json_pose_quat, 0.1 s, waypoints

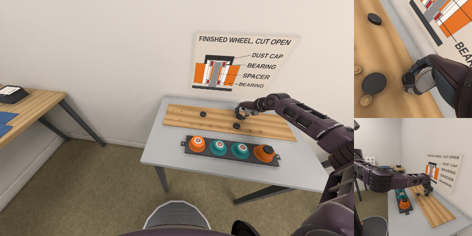R 573 -347 879, 0 0 -100, 94 35 0, 30, tips 13 16 105, 20 59 105, 5 58 106, -8 34 54, -18 33 49. Base. Camera 129 -3 1362, 66 1 -75, 1 -100 0
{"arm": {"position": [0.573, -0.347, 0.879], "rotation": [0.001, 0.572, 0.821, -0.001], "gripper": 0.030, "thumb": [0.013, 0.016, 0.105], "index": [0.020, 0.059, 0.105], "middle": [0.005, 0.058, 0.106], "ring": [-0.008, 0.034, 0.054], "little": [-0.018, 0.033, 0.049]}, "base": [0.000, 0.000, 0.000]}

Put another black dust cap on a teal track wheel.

{"arm": {"position": [0.574, -0.347, 0.880], "rotation": [-0.001, 0.570, 0.822, 0.002], "gripper": 0.015, "thumb": [0.014, 0.029, 0.102], "index": [0.019, 0.054, 0.105], "middle": [0.005, 0.051, 0.103], "ring": [-0.008, 0.034, 0.052], "little": [-0.017, 0.033, 0.048]}}
